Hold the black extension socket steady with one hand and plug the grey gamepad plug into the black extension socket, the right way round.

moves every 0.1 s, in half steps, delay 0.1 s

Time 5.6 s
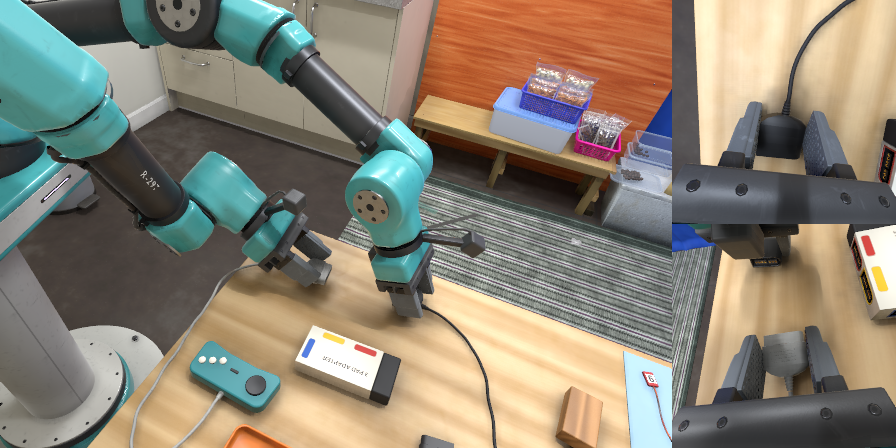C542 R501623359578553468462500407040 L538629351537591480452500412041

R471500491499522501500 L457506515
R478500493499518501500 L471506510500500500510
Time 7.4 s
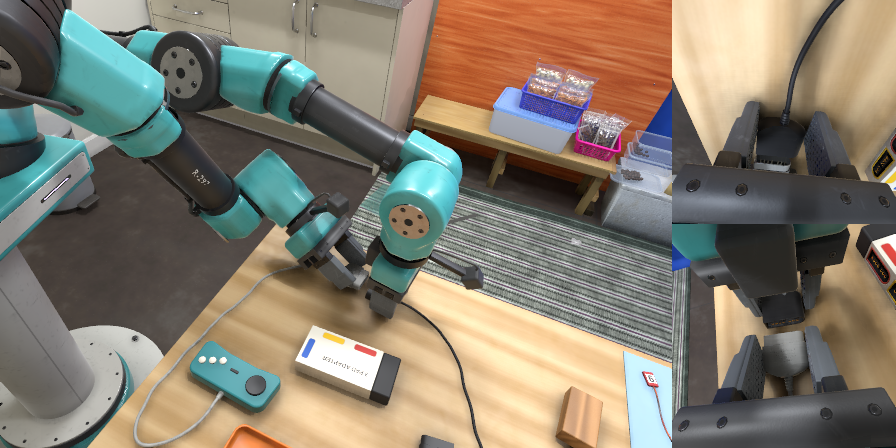C542 R519626361573553457449500414040 L531632353497600502449500414042

hold
hold
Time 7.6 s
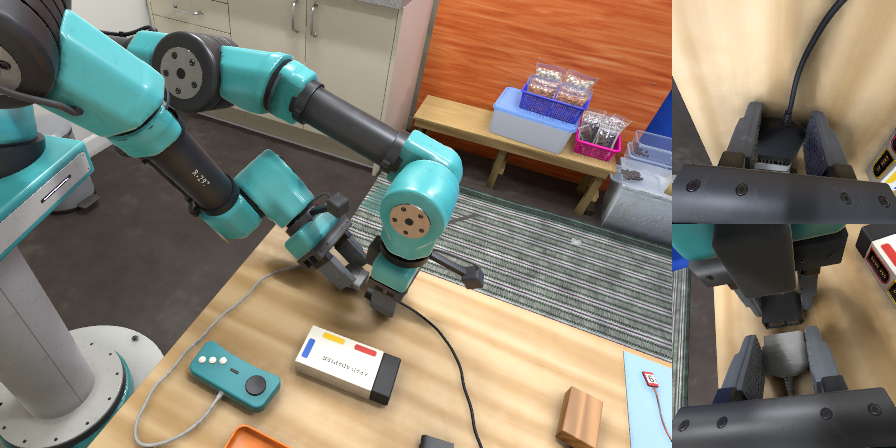C542 R519626361573553457449500414040 L531632353497600502449500414041

hold
R509504495500504500500
R515506489499506499500
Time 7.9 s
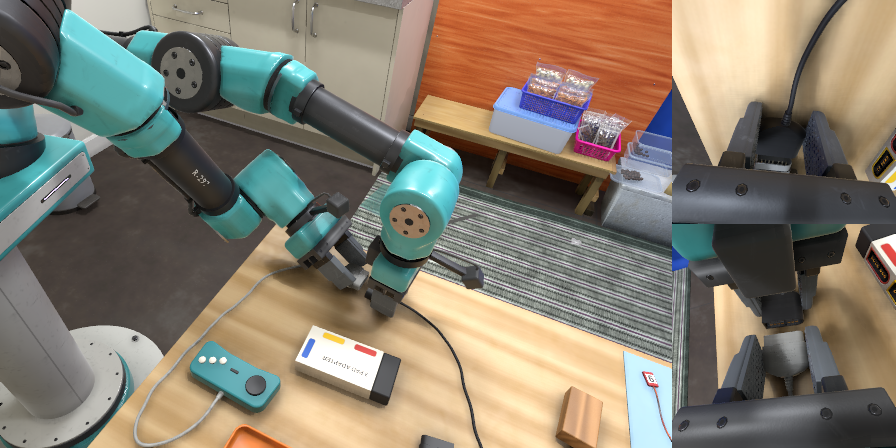C542 R520627360572553456448500415040 L531632353497600502449500414041

R513504491
R512500492
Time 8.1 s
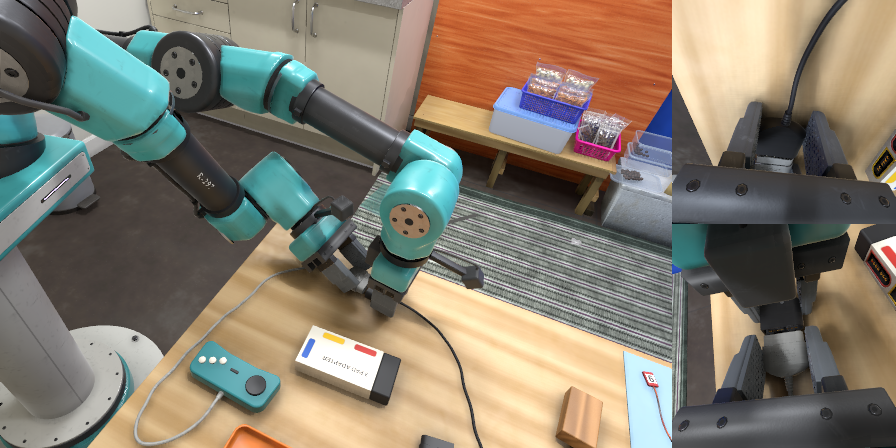C542 R521627359572552454447499415040 L531632353497600502449500414041

R510500493
R510500493501502499500
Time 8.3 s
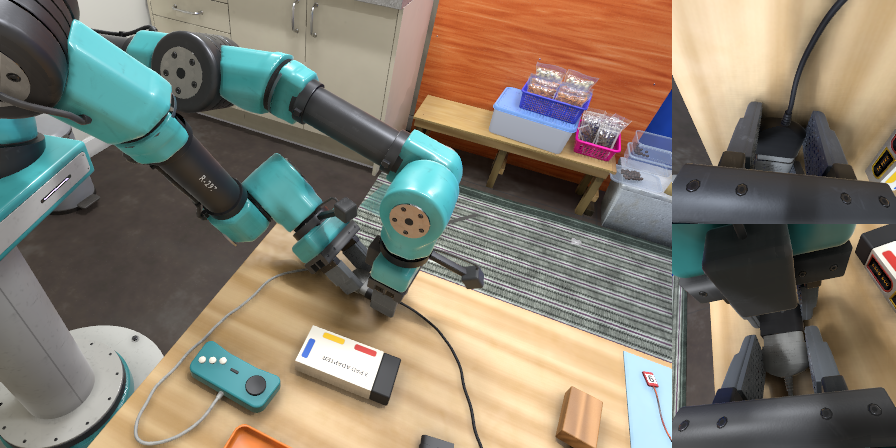C542 R522627358572552454447499415040 L531632353497600502449500414041

R507500496
hold
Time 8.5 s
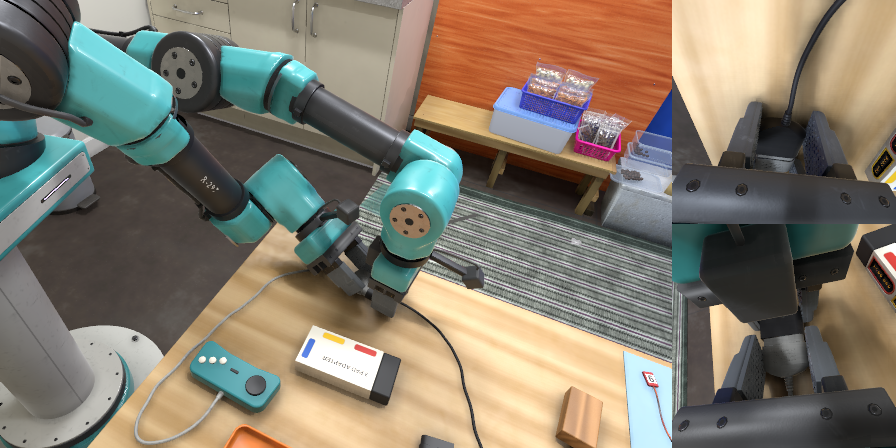C542 R523627358572552454446500416040 L531632353497600502449500414041

hold
R510500493
R518500490
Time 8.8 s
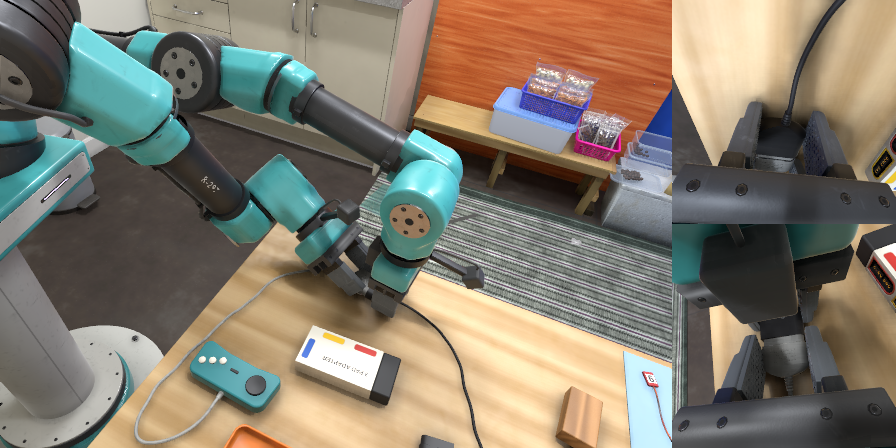C542 R523627358572552454446500416040 L531632353497600502449500414041

R521500487
R522500486499500499500
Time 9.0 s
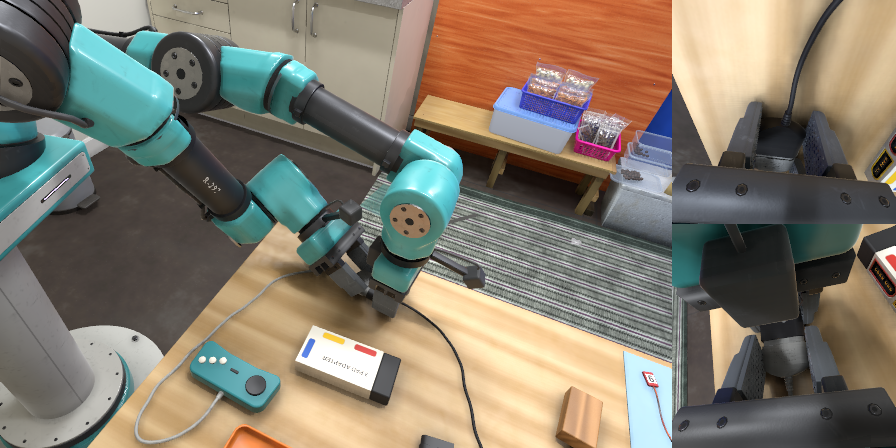C542 R524627358572553454446500416040 L532632352498600501449500414041

R519500485
hold
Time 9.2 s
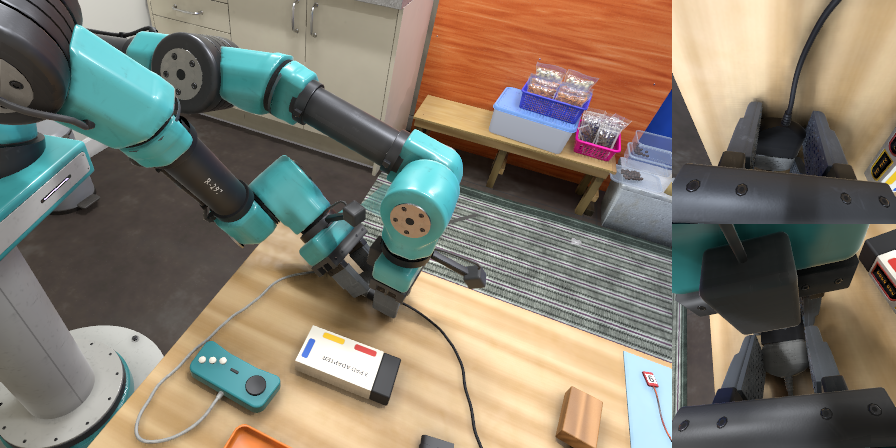C542 R525627357572553454446500416040 L532632352498600501449500414041

R504500496
R497500500
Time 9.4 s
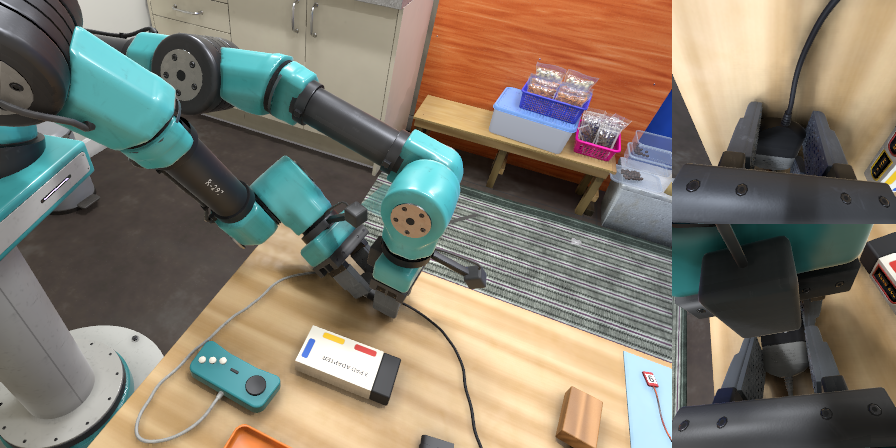C542 R525627357572553454446500416040 L532632352498600501449500414041

R494500503
R494500503
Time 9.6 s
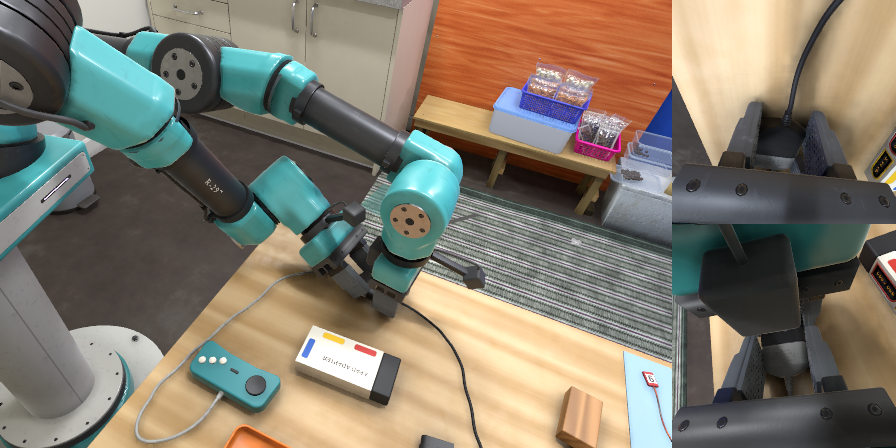C542 R524627357572552454446500416040 L531632353497600502449500414041

R494500503
hold
